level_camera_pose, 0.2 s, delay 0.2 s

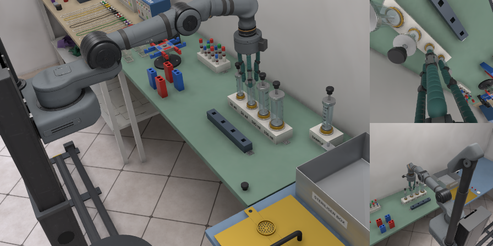R 132 899 1406, 1 100 1, -91 1 -41, 38. Base. Camera 1069, -8 60 79, 99 13 0
R533725602501600501409501459038 B500500500

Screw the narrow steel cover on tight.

R534725602502600501414501551029
